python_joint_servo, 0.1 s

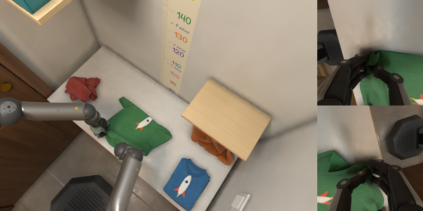R joints 37 10 -47 51 -67 -53 -69, 524 -100 31, -3 1 -100, -98 21 3, 0, tips 0 -6 142, 23 4 144, 0 12 147, -23 4 144. L joints 64 7 -115 45 -53 1 -54, 550 118 18, -3 0 -100, 99 -14 -3, 1, tips 0 5 142, 23 -7 144, 0 -13 146, -23 -7 145. Torso joints 935. Base. Camera 523 -301 1176, 28 21 -94, 62 -79 1
right.servo_j([0.648, 0.172, -0.815, 0.890, -1.176, -0.927, -1.204])
right.gripper.move(0.000)
right.move_thumb(0.000, -0.006, 0.142)
right.move_index(0.023, 0.004, 0.144)
right.move_middle(0.000, 0.012, 0.147)
right.move_ring(-0.023, 0.004, 0.144)
left.servo_j([1.110, 0.124, -2.008, 0.790, -0.925, 0.011, -0.951])
left.gripper.move(0.001)
left.move_thumb(0.000, 0.005, 0.142)
left.move_index(0.023, -0.007, 0.144)
left.move_middle(0.000, -0.013, 0.146)
left.move_ring(-0.023, -0.007, 0.145)
torso.move(0.935)
base.move(0.000, 0.000, 0.000)

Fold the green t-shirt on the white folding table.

right.servo_j([0.646, 0.178, -0.815, 0.905, -1.181, -0.931, -1.198])
right.move_thumb(0.000, -0.001, 0.140)
right.move_middle(0.000, 0.004, 0.144)
left.servo_j([1.113, 0.133, -2.004, 0.808, -0.927, -0.001, -0.941])
left.gripper.move(0.000)
left.move_thumb(0.000, 0.001, 0.140)
left.move_index(0.023, -0.005, 0.144)
left.move_middle(0.000, -0.005, 0.143)
left.move_ring(-0.023, -0.005, 0.144)
